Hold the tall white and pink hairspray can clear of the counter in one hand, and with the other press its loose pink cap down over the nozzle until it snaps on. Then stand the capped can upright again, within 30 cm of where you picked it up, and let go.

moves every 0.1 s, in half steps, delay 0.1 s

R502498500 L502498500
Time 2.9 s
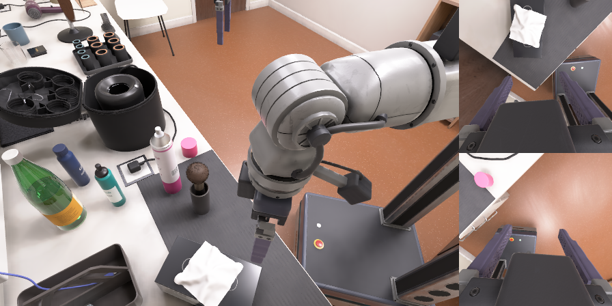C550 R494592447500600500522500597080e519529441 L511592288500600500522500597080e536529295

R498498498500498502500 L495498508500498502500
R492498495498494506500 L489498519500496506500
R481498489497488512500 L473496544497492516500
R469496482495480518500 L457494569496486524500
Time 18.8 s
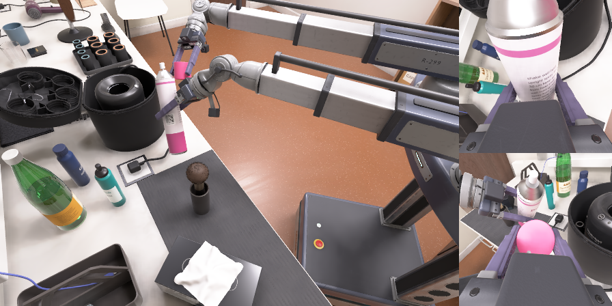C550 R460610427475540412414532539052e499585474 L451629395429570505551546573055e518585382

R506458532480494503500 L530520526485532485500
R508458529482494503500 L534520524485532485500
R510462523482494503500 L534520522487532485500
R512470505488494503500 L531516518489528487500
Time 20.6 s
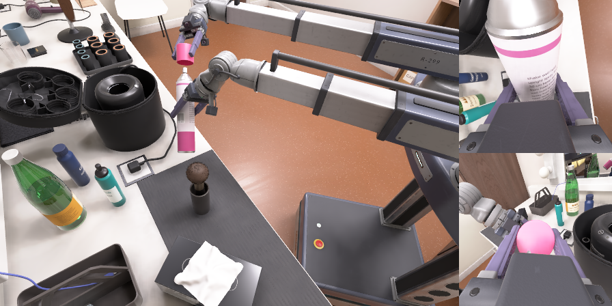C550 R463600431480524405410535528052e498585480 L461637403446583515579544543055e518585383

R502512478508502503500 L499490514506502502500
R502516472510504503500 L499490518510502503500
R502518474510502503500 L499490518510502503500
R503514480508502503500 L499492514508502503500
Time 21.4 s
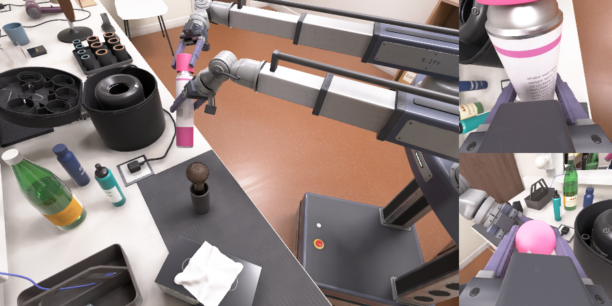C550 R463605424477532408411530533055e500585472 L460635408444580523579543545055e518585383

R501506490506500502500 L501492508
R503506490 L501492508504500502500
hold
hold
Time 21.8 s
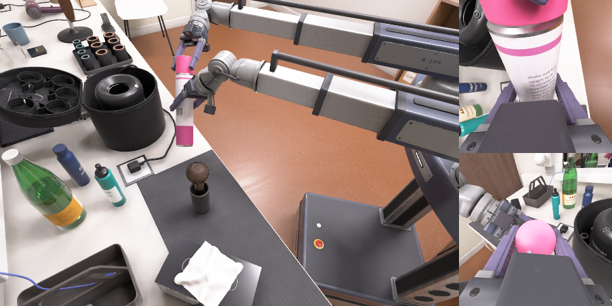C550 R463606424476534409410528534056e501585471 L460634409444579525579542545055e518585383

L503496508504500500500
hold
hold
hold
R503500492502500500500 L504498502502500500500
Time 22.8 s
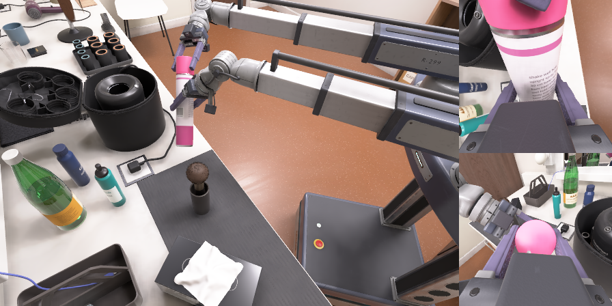C550 R463607424477535409410529534056e500585471 L460634409444579525579542545055e518585383

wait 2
R502496498500500500517
R502498500500500500524
R501492508498500500500 L501496492498498502500
R501486516494500500500 L497496484496494502500
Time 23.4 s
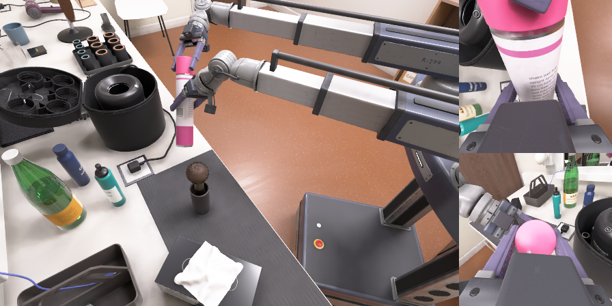C550 R463607424477535409410529534061e500585471 L460635409444579524579542545055e518585383

R500478524490498499500 L490492473498484504500
R500474524488498499500 L482488465501476508500
R502476524488498499500 L475480460505470510500
R503480520490498499500 L471476460509466515500
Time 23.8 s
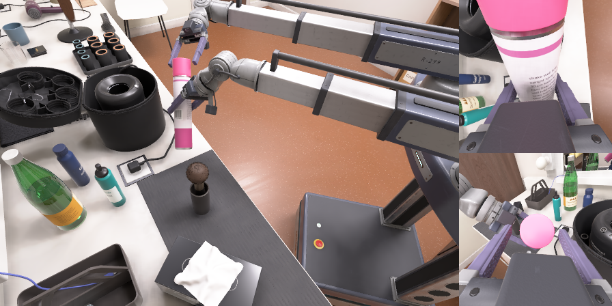C550 R462604427478530407410531531080e499585475 L458634405440578518573544552055e518585383

R503484516492498499500 L471472460511464515500
R501486512 L473472460513464515500
R501488508496500500500 L475470458513464515500
R502488506496500498500 L477470456513464515500
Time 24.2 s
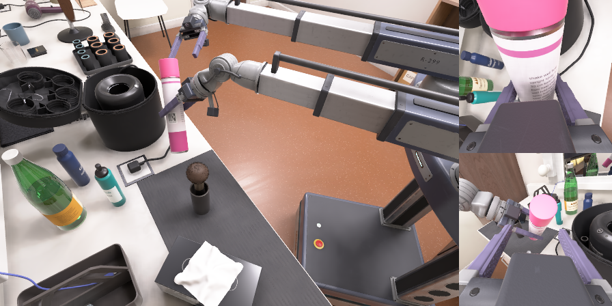C550 R462601431479525405410534529080e498585480 L451629396429570507552545572055e518585381

R502490506496500498500 L481470457515464517500
R502490506496500500500 L483470455515464517500
R502492504 L485470455515464517500
R502492504 L487472453515464515500
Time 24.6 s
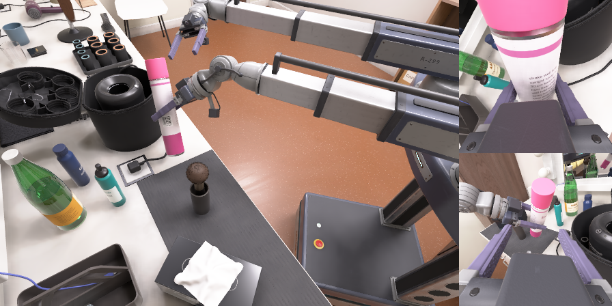C550 R462600433479523405411535528080e498585482 L447624388422562495528542586055e519585380

R502494504498498500500 L491472453515466517500
L495472452515466517500
R502494502 L498472450517464517500
L500474448517464517500
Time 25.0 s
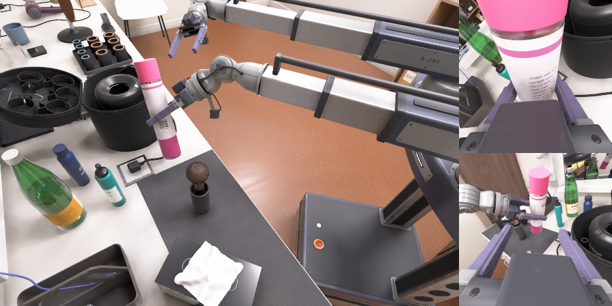C550 R462599433480522405410535527080e497585482 L445620380418556485506535593055e519585379

R502494502 L504476448517464517500
R502494500498500500500 L506476448515466517500
L510478449515466517500
R502496500 L512480449515466517500
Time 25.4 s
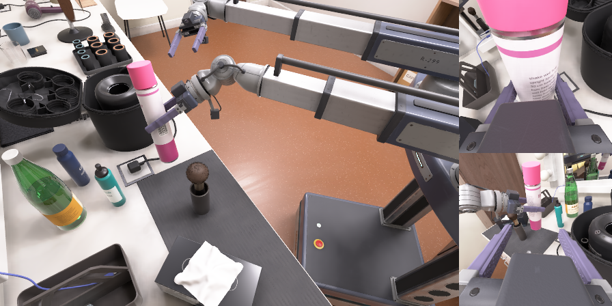C550 R462599434480522404410536527080e497585483 L445616370418549471480524595055e519585378

L516482449517466517500
L517482451517466517500
L517484455515468515500
L517488461511472513500
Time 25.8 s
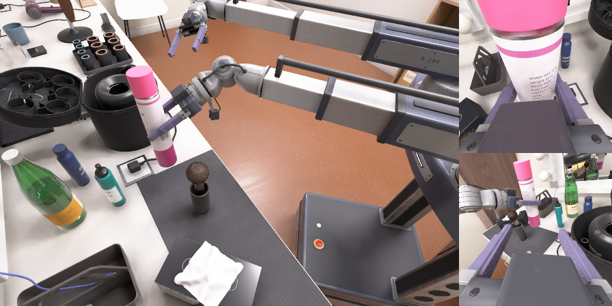C550 R462599434480521404411536527080e497585483 L447613361421544458458510590055e520585377

L514490471509480509500
L511492483506488506500
L507496490
L504496496
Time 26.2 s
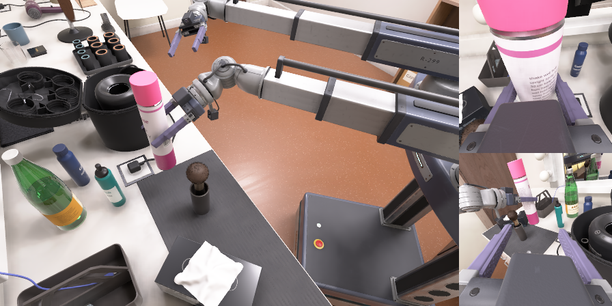C550 R462599434480521404411536527080e497585483 L449611355425542449445501583055e520585376

hold
hold
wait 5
R502500500 L502500500
R502510500e502514500 L502510500e500514502
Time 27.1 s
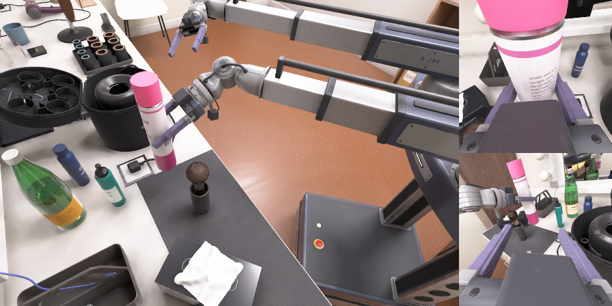C550 R462599434480521404411536527080e497585483 L450611354425542449444500583055e520585376

R502524500e502528500 L502524500e500528502
R502540498e502540498 L502540500e500540502
R502552498e502548498 L502552500e498548500
R502560498e502550498 L502560500e496550500
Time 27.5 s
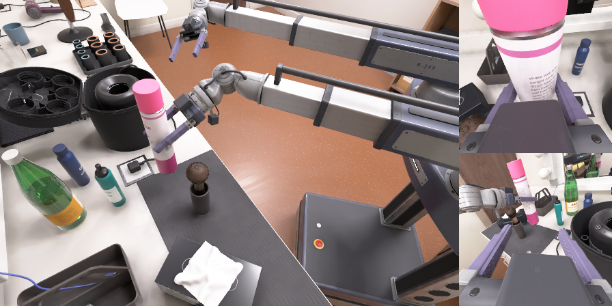C550 R462604434480521404411536527080e497589483 L450617355425542449444500583055e520589376

R502558498e502550498 L502558498e498550500
R502556498e502550498 L502556498e498550500
R502554500e502550500 L502552498e500550500
R502552500e502550500 L502552500e500550500
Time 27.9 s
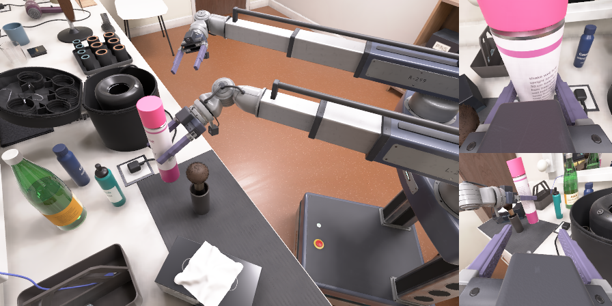C550 R462617434480523405411536527080e497602483 L450629355425544449444500583055e519602376

R502550500e502550500 L502550500e500550502
R502550498e502550500 L504550500e500550502
R502550498e502550500 L504550498e500550500
R502544498e502550500 L502546498e502550502
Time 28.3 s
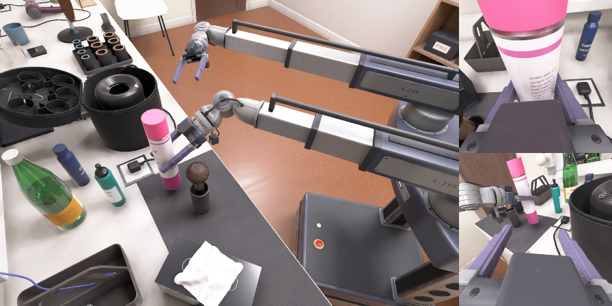C550 R462625434480523405411536527080e497609483 L450638355425543449444500583055e519609376

R502534500e502544502 L502534500e502544502
R502518500e502526502 L502518500e500526502
hold
hold
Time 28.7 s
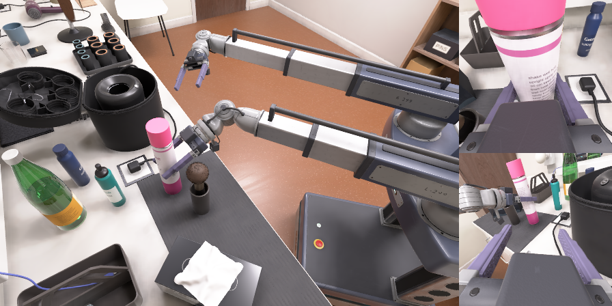C550 R462631434480521404410536526080e497618483 L450644354425541449444500583055e520618376

L500502500502498500518
hold
hold
L498502502
hold
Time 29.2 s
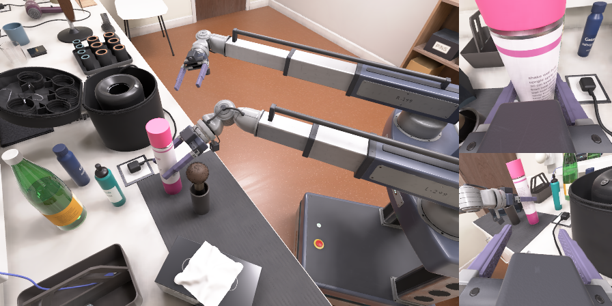C550 R462631434480521404410536526080e497618483 L450644354425541449444500583054e520618376

L500498500500500500500
L502496498500500500509
L508498503
L516498507
